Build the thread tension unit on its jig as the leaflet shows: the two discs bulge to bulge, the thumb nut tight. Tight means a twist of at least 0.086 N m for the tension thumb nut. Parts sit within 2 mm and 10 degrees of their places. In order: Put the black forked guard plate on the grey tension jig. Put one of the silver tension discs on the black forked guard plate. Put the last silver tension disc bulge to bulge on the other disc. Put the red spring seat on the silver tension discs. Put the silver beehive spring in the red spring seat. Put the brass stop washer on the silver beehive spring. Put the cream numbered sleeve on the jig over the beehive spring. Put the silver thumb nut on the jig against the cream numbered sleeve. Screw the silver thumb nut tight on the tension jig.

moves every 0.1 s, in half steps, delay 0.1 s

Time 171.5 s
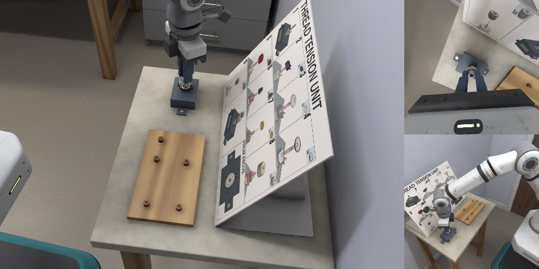C551 R497666422501600500537500407017e429564375

R498500499502618501500
R498500499502618501500
R498500499502618501500
R500500500502618501500
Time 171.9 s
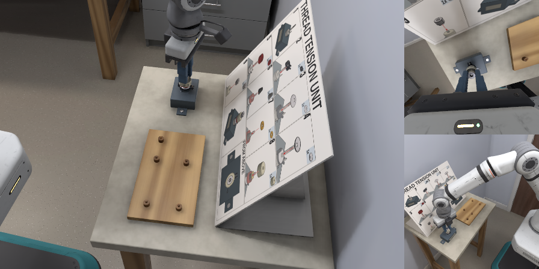C551 R497666422500600500455500411017e429564375

R500500500502618501500
R500500500502618501500
R500500500502616501500
R500500500500602500500
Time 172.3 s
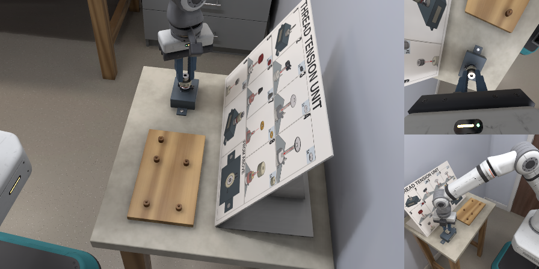C551 R497666422500600500403500475017e429564375

R500500500500584500500
R500500500500566500500
R500500500502550501500
R500500500500528500500
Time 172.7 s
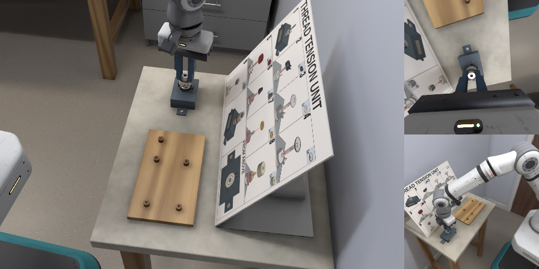C551 R497666422500600500405500531017e429564375

hold
R500500500500502500500
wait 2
R500500500500500500515
R500500500500500500512
hold
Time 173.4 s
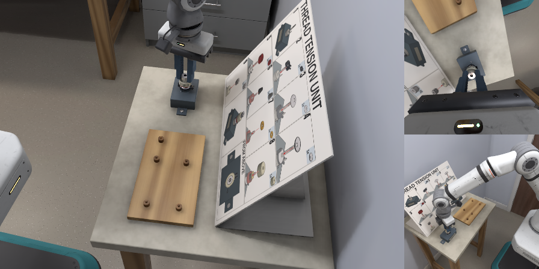C551 R497666422500600500408500538017e429564375

hold
hold
hold
R500498500
R500490500
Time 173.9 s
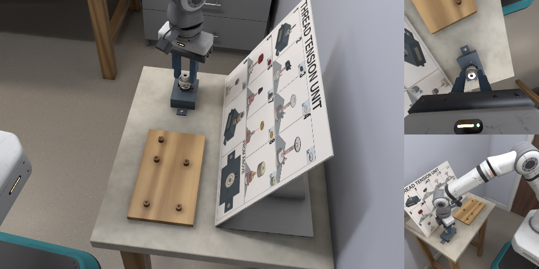C551 R497666422500600500408500539029e429564375

R498478499
R496458500
R493442501
R486440502
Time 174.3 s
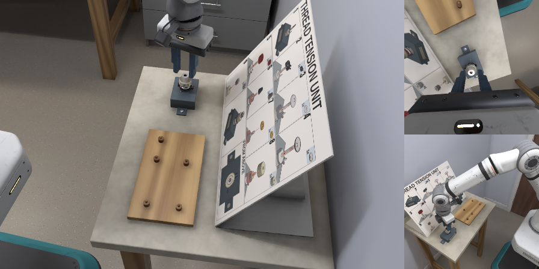C551 R497660422500600500408500539029e428563374

R479446503
R477458502
R479468503
R484480501
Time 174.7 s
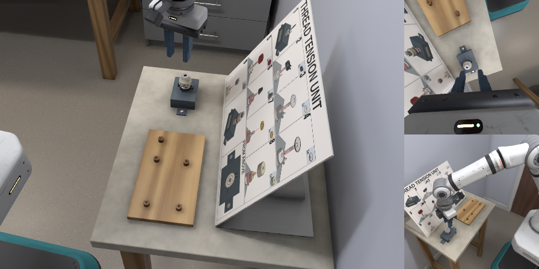C551 R492649422500600500408500539029e422558371

R490486502
hold
hold
R500500500
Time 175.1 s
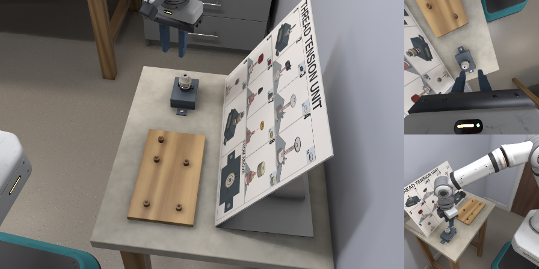C551 R491647422500600500408500538029e420557371

hold
hold
hold
hold
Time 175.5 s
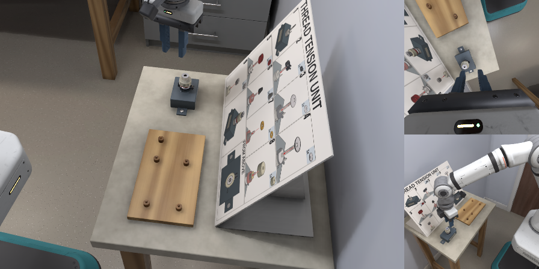C551 R491647422500600500408500539029e420557371

hold
hold
